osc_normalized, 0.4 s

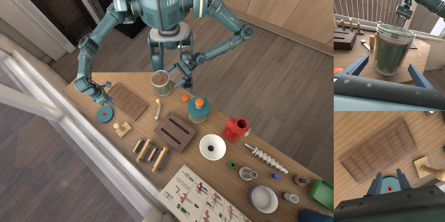R 575 -291 113, 0 18 -98, 80 59 10, 39. L 399 49 65, 54 -81 -22, -83 -56 -1, 110. Base. Camera 906 170 885, -33 -15 -93, -7 99 -14

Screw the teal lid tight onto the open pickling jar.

[0.173, -0.343, -0.113, -0.172, -0.025, 0.414, 0.28, 0.000, 0.000, 0.000, 0.000, 0.000, 0.000, -1.00, 0.000, 0.000, 0.000]
